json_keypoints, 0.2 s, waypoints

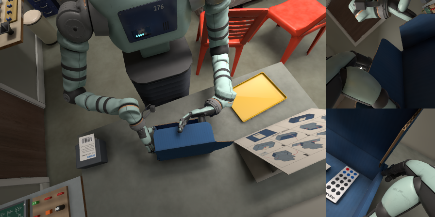R 398 -115 88, 3 29 -96, 99 -14 -1, 81, tips 13 -12 102, 18 91 103, 3 89 105. L 449 40 241, 89 -46 3, 44 83 -36, 81, tips 13 7 103, 18 -89 104, 3 -89 105. Base. Camera 555 -33 803, -38 -1 -93, 25 96 -11
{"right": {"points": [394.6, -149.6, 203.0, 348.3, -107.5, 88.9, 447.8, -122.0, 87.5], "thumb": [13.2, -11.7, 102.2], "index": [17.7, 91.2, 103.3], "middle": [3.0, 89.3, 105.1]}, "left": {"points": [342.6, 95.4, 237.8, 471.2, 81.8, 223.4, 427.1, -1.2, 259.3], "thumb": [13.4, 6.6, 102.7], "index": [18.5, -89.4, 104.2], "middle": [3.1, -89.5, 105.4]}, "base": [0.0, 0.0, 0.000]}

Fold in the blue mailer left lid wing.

{"right": {"points": [395.6, -149.2, 187.1, 350.6, -108.9, 73.1, 444.0, -122.3, 70.6], "thumb": [8.7, -5.7, 102.2], "index": [15.4, 74.1, 107.2], "middle": [3.1, 89.5, 105.1]}, "left": {"points": [338.0, 94.3, 247.0, 465.5, 81.2, 224.8, 424.6, -1.0, 265.8], "thumb": [11.4, 6.6, 102.7], "index": [18.8, -90.3, 103.6], "middle": [3.1, -89.7, 105.4]}, "base": [0.1, 0.0, 0.000]}
